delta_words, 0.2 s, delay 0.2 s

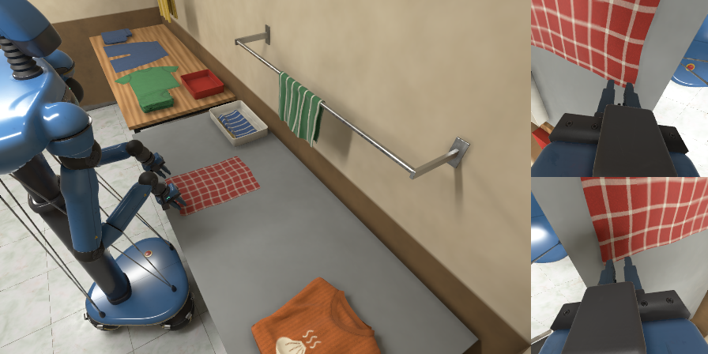R -397 1071 922, 36 91 20, 79 -42 45, 20. L -515 1071 1130, 36 91 20, -79 42 -45, 20. Base. Camera 1133, -1 70 72, 100 1 0

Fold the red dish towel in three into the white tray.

R right 41 up 11 away 23 tipnear 4 cw 1 tipleft 7 open 30 L right 43 up 11 away 24 tipnear 3 cw 1 tipleft 7 open 30 B500500500
